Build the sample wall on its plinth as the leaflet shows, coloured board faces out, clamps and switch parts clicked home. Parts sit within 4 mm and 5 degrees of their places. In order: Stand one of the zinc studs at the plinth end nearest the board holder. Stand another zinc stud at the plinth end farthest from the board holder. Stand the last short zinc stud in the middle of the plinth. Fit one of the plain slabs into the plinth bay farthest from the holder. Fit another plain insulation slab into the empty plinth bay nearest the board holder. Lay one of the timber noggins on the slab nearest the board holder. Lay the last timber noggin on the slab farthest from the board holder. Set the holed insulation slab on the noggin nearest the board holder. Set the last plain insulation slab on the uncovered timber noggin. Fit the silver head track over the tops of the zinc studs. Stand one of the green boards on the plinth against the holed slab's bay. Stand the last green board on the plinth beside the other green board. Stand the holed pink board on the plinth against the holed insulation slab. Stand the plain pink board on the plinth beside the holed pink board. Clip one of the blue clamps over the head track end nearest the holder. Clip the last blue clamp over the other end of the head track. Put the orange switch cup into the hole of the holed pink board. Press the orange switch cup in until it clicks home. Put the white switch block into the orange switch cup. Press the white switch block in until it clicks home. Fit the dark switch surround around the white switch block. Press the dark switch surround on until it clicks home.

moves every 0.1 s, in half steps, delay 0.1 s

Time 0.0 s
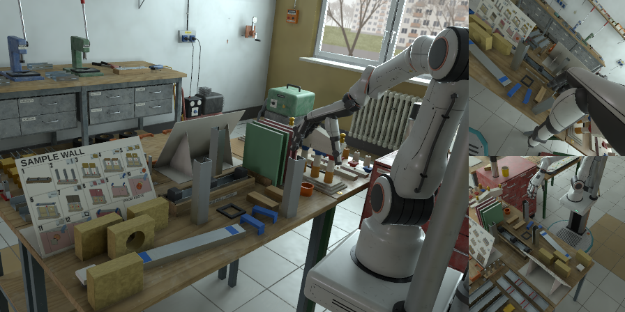C521 R576612559499600500423500564136t521485675i530648677m506649678r482650673l460647646e609516444

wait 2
Ri501500500m501500500r500485502l500497502
Ri503500500m502500500r501441491l502469509
Rm503500500r502416458l509424494
Ri503501500r503429424l511414454
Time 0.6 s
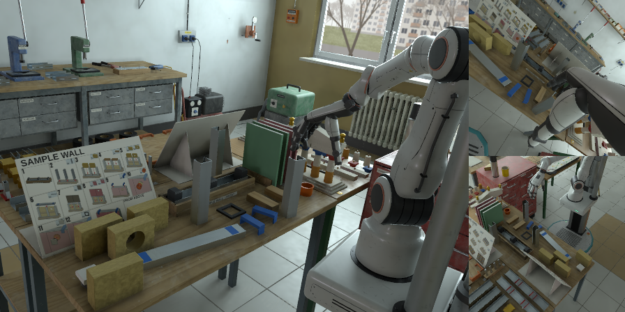C521 R576612559499600500423500564136t521485675i532648677m507649678r483608670l461627654e609516444

Rr501467433l506445432
Rr501494465l502484452
Rl499502479
Ri500499500r501501498l501501494
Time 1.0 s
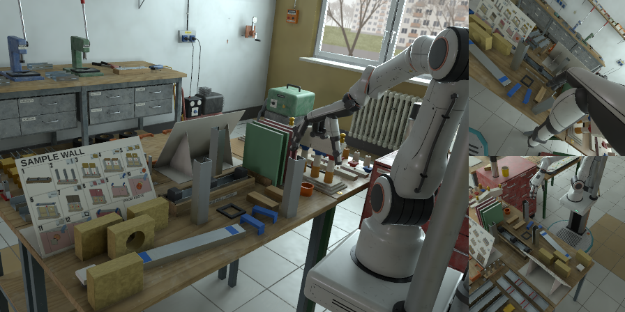C521 R576612559499600500423500564136t521484675i534648677m509649678r485557596l469554590e609516444

R487498515t500506502i500494501m500494500l501501495
R467498538t500511502i500489501m500488500
R449498558t500511501i500493499m500488500
R439500570t500511500m500488500
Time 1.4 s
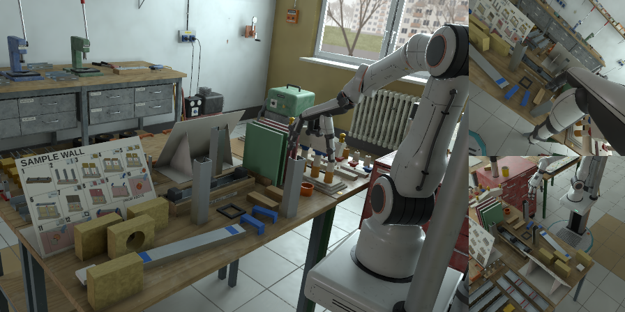C521 R571612564500600500423500564125t522492677i534637680m509640678r486557594l470555585e609516448

R433500578t500509499i500494498m500488500
R431502578t500511500i500489500m500488500
R431502578505502503500t500512500i500488500m500488500
R434502575505502505500t500512500i500487500m500488500
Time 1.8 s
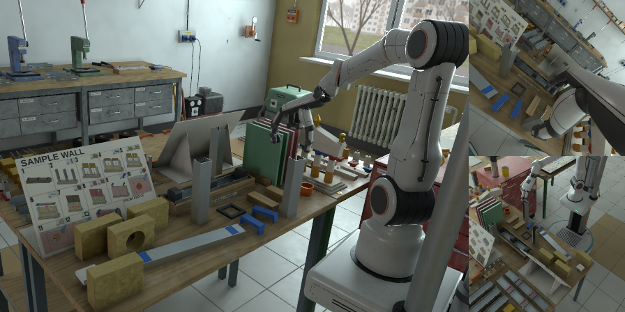C521 R556613581500600498423501564100t522505677i534627678m509625678r486557594l470555585e607514467

R434500575508504507500t500511500i500488500m500488500
R433502578508506510500t500510500i500488500m500490500
R435502577510506510500t500509500i500495500m500495500
R437502577510506510500t500503500i500496500m500497500
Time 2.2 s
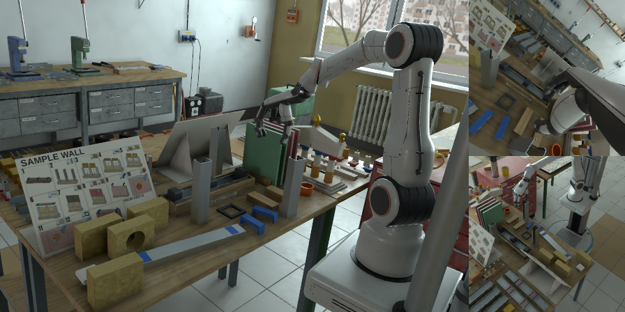C521 R541614598496600502425496566071t522519677i533612678m509611678r486557594l470555585e602517483

R435502577510506510500t500502500
R435504577510506510500t500502500i500497500m500497500r500500499
R437504577510506508500t500513498i500492499m500493498r500500496l501501497
R437504577510506508500t500503500i500498500m500499500r500500499l501500500
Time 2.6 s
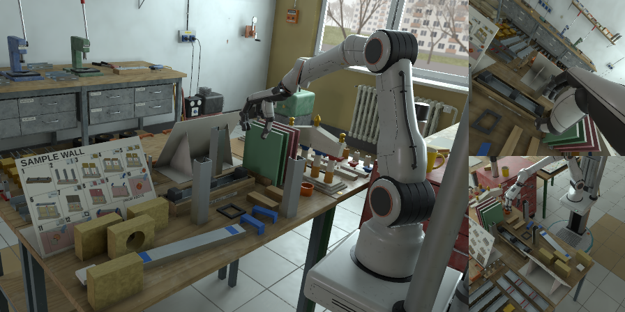C521 R527615615491599507428489569064t522523677i533609678m509609678r486557594l470555585e595522498

R437504579510506508500t500498500i500502500m500503500r500500501l500500501
R435504579
R437504577i500503500
R435504579
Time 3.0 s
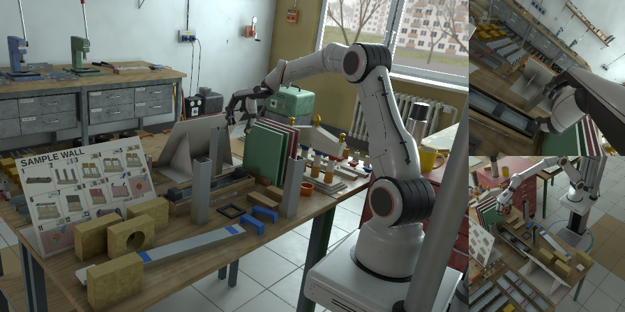C521 R512617633489599510430485570064t522524676i533609678m509610678r486557594l469556585e587532512

R440504574
R445502569
R453502559
R460504551
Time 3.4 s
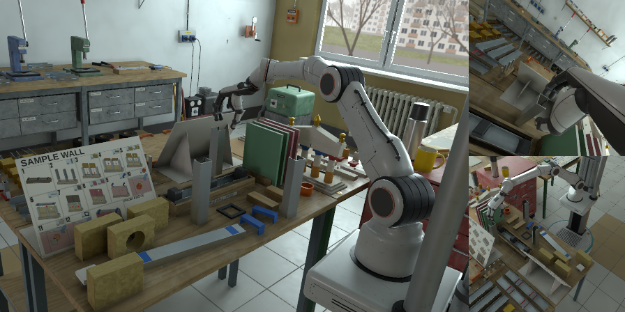C521 R499618648489599510430485570065t521524676i534609678m509610678r486557594l469556585e578549527

R464510544
R477508527
R490502510
R500494502
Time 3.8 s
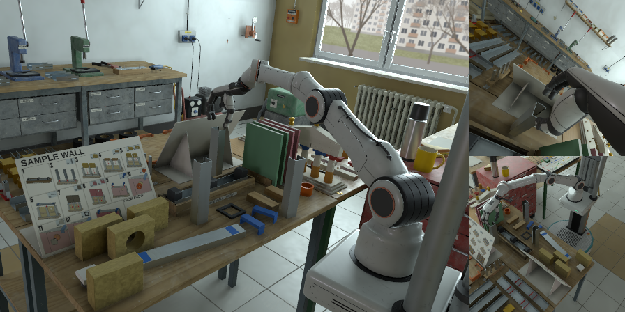C521 R493621656488599511430484570065t521524676i534610678m509610678r486557594l469556585e573568536

hold
hold
hold
hold
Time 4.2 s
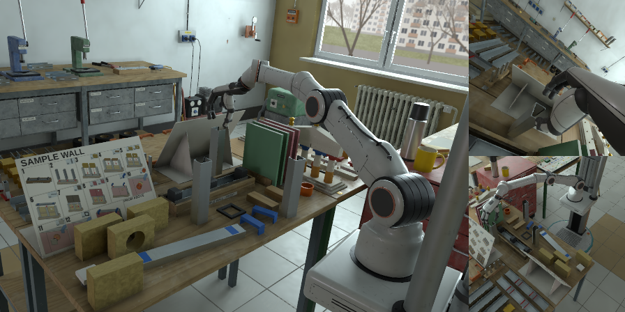C521 R493620657488599512431483570065t521523676i534610678m509610678r486557594l469556585e573568536

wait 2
R501496496
hold
R501496496
hold
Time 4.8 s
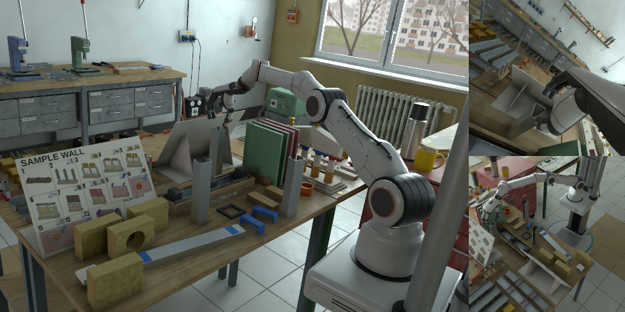C521 R493620656488599512431483570065t521523676i534610678m509610678r486557594l469556585e573568536

hold
R503518497
R506538499
R506548499
R502544500
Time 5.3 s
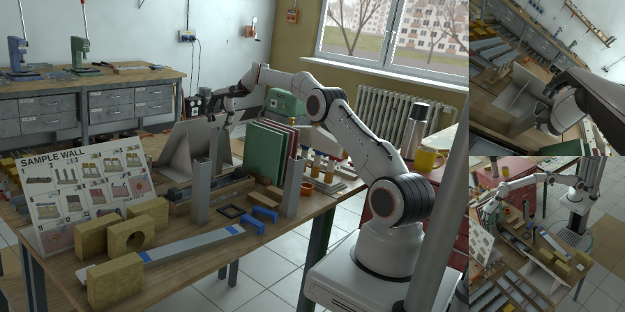C521 R493624656488599511431483570065t521523676i534610678m509610678r486557594l469556585e573567536

R502540498
R501534496
R501518496
hold
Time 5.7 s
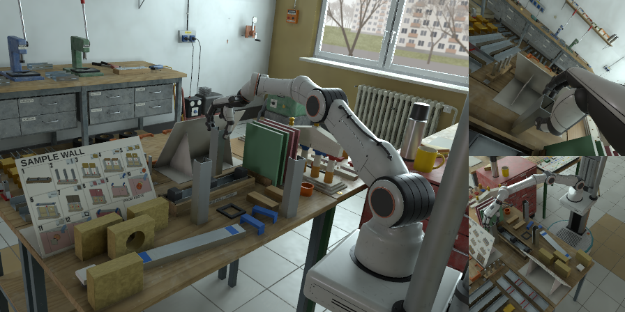C521 R493634657488599511431483570065t521523676i534610678m509610678r486557594l469556585e573567536

hold
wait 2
Rt500505500i500495500m500496500
hold
Rt500505500m500496500
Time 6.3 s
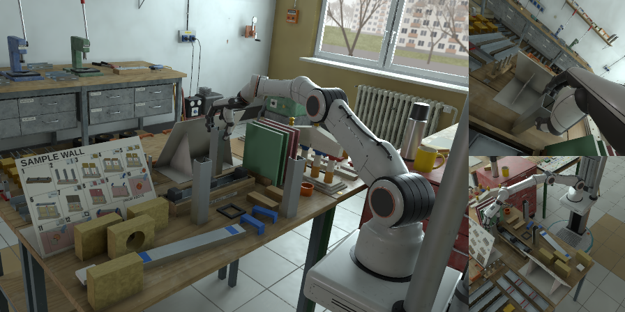C521 R493634657488599512431483570064t522524676i533609678m509609678r486557594l469556585e573567536

Rt500504500i500496500m500496500
Rt500503500i500496500m500496500
Rt500503500i500496500m500496500
Rt500503500i500496500m500496500
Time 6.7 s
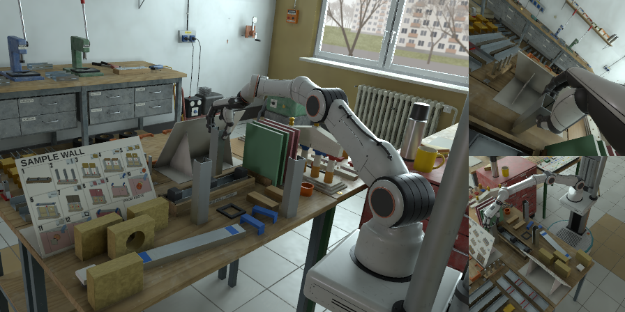C521 R493634657488599512431483570052t522530676i533602678m508604678r486557594l469556585e573567536

Rt500504500i500496500m500496500
Rt500499500i500501500m500496500
Rt500505499i500498499m500498499l501500499
Rt501520496i499491498m500492498r500500497l501500497
Rt502534491i498484496m500487495r500500496l501501496
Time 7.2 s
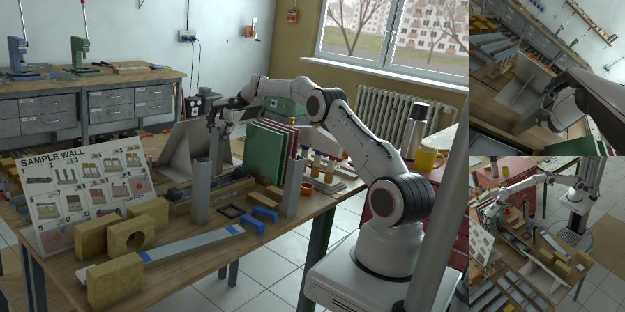C521 R493634657488599512431483570048t522531677i534600678m508599678r486557594l470556585e573567536

R502486498t503537489i498482496m500484494r500500496
R502466498i498481496m499482494r500500496l501501496
R504438499r500500496
R508418498t503536489r500501496l501501497
